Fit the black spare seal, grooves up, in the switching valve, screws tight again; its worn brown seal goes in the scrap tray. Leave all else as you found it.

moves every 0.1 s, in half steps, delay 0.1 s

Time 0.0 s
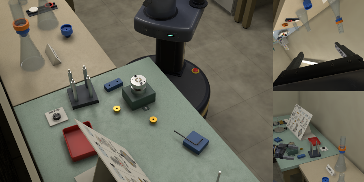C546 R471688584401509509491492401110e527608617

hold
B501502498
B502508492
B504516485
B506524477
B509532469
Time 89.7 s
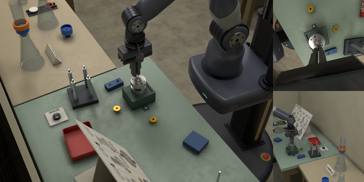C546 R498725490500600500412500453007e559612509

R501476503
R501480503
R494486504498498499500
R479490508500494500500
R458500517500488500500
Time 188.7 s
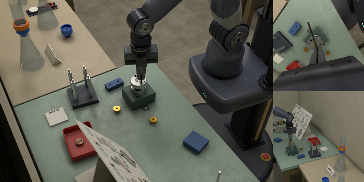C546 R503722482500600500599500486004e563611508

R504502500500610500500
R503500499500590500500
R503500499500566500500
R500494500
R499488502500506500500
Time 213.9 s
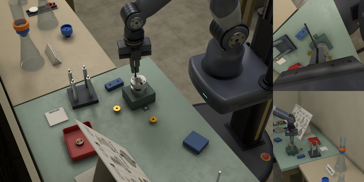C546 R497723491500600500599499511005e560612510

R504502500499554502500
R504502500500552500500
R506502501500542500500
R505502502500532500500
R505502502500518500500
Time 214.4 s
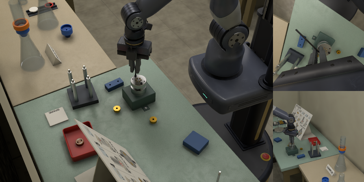C546 R497723491500600500594500465010e560611510

hold
hold
R505502502500486500500
R504502502500470500500
R503502503501460498500
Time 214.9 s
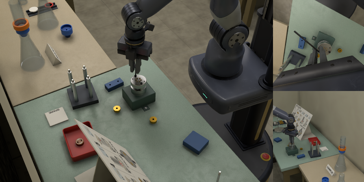C546 R498723491499600500594500465010e560611510

R500502504501452498500
R498502504500448500500
R498502505501450503500
R498502505501458503500
R498500505500470500500
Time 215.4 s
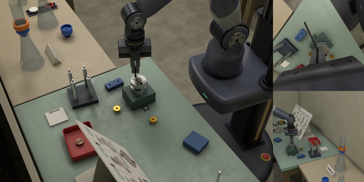C546 R498723490500600500599500512004e560611510

R498500504500484500500
R498500504502494501500
hold
hold
R498494504502488501500
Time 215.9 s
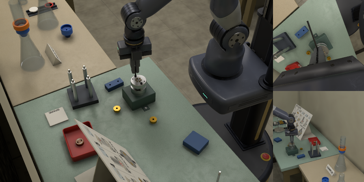C546 R497723491500600499598500521004e560611510

R498490504502476501500
R498488504502462501500
R499492502500446500500
R499498497500422500500
R497500497500404500500
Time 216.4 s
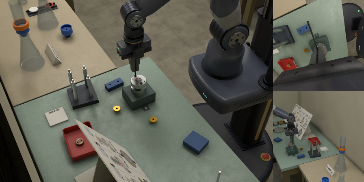C546 R497721491500600500588500548004e561611510

R497498497500412500500
R499498497500432500500
R501502498499454502500
R500506500499474502500
R500508500500484500500
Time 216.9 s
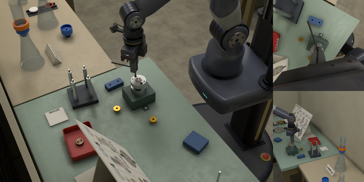C546 R497722490500600500534500594004e560611510

R502510501500488500500
R502506501500492500500
R500504500
hold
hold
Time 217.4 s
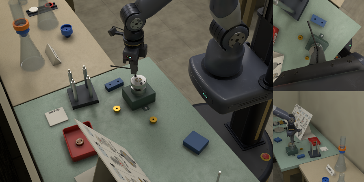C546 R497723490500600500527500596004e559612509

R500502500498502499520
R500500500498504499500
hold
R499498502498502499500
R492500503486498498500
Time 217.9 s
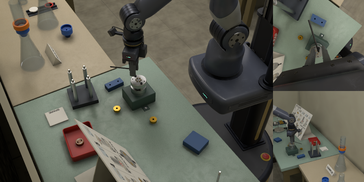C546 R496723490500600499528501596024e559612509

R485500504471496496500
R475498507457494494500
R469498506447492492500
R466498507442492492500
R469496506441492494500
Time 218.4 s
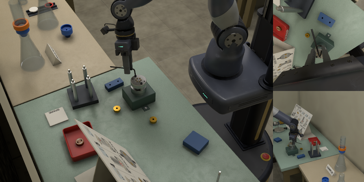C546 R490723491507591460524537589024e549615516

R473496506441492494500
R478498506441494494500
R481498505442494492500
R482498505444494493500
R487498505454496495500
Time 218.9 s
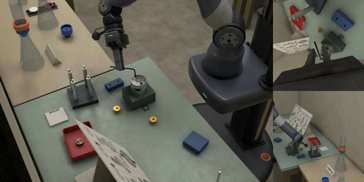C546 R483722492516556419523578558024e529627528

R491498505467498496500
R497498503481498498500
R500498500
R501498498498500499500
hold
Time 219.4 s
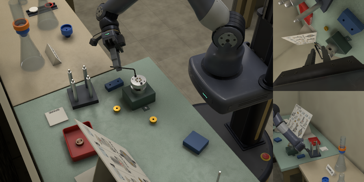C546 R482722493518542411524586545024e523632532

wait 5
R503498499
hold
hold
hold
R503498499500500500477
R501496498
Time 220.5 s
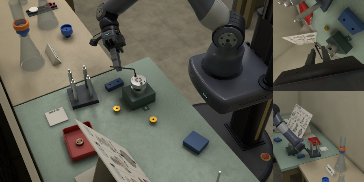C546 R482722493518541411524586545024e523632532

hold
hold
R504496500502500510500
R506492501505500518500
R507492503506506516500
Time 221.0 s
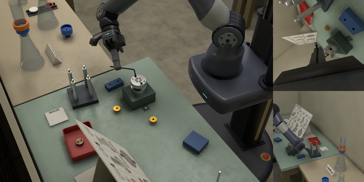C546 R482721492517542411522586545003e524631531

R507496505504512511500
R505498509502518505500
R505500513501524503500
R507500514500526500500
R507500514500526500500
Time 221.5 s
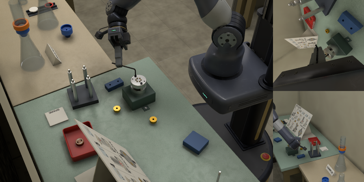C546 R483720494499546411522587545003e532625532

R508500512500520500500
R507500510501514498500
R504500506501506498500
hold
hold
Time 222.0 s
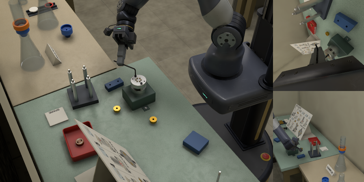C546 R484720496487546412527587541003e536623533

R501498498500490500500
R499498493500480500500
R500500491501476498500
R498500490501476498500
hold
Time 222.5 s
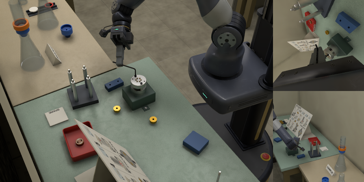C546 R483720495497546411522587545003e532625532

hold
hold
R503498499498500499500
hold
hold
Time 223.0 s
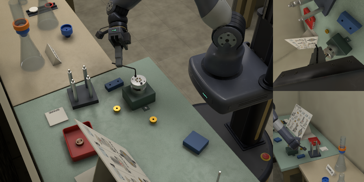C546 R483720494502546411520587546003e531626532

R503492499
R502486496500498500500
R505484483502486501500
R507486468502472501500
R509490458502464501500
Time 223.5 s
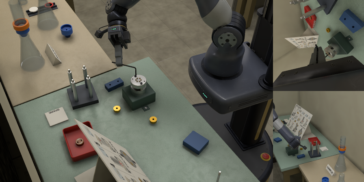C546 R484718492506547412518586547003e531625530

R512494457500460500500
R514498458500462500500
R512502462500464500500
R513504464500466500500
R514506469498470499500
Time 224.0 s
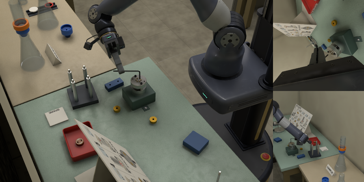C546 R486717480539547421499586551003e523631521

R512504473498476499500
R509502480498482499500
R507500490498490499500
hold
hold
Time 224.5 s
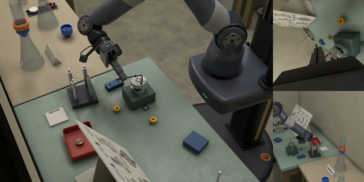C546 R489718475553546428491587549003e519634517

hold
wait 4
R497500501507500505500
R495500502512500507500
R499500502508500506500
R502504501504500502500
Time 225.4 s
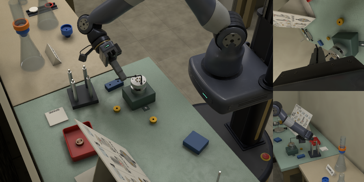C546 R488718475551551431488584553003e521632516

R502506501
R502506501500498500500
R503504499500494500500
R503504497500492500500
R501504503500502500500
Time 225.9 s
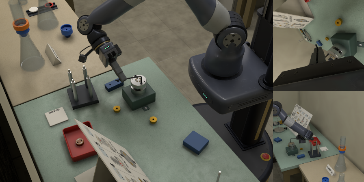C546 R488719475552552432487583554003e520633515

R499504506499512502500
R500500504499508502500
R502500501500498500500
hold
R503500499
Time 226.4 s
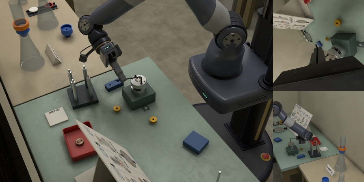C546 R488720475551551431489584554003e520633516

R503500499501498503500
hold
hold
hold
R500500504500508500500
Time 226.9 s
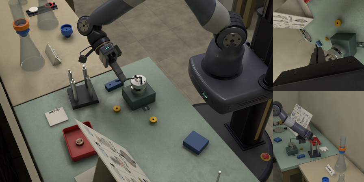C546 R488720475551552432488583554003e520633516

R499500508500514500500
R498500514499522502500
R497500516499528502500
R498500519501530503500
R498500519502530501500
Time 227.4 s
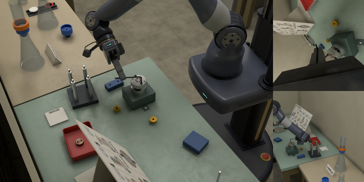C546 R487720478538551423498584555003e523630519

R500500520502532501500
R499500522502532501500
R501500522501532498500
R503500523501532498500
R503500523501532498500
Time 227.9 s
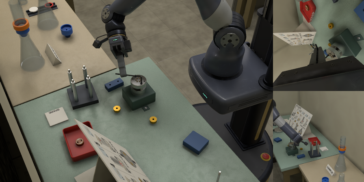C546 R487720482510552415515584553003e533624524

R503500523501530498500
R505500519501524498500
R504500517501518498500
R503500512502510496500
hold
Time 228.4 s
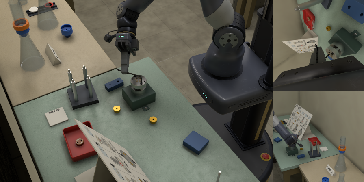C546 R488720485493552415525584549003e538620526

hold
R499498502501490498500
R497498497501480498500
R496500494500478500500
R498498495500482500500
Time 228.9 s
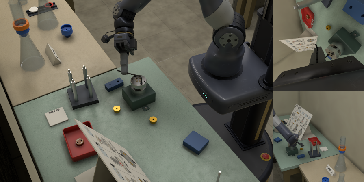C546 R488720484503552415521583551003e535622525

hold
R500496500
R499486502
R500474500
R503466497503500497500
